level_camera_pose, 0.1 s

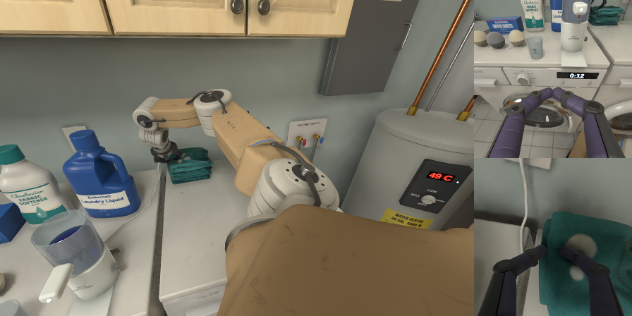R -276 423 673, -11 78 61, 93 -13 34, 19, tips 0 -18 146, 0 18 146. L -312 439 -38, -32 41 85, 93 0 36, 0, tips 0 7 145, 0 -7 147. Base. Head -75 32. Camera 500, 0 52 85, 100 0 0
R431606418489578561593487534019t500500500i500500500 L422610241468541585593500536000t500500500i500500500 B500500500 E500500

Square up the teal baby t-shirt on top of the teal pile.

R431606418489579561593486534000t500513494i500481492 Lt500497499i500503498
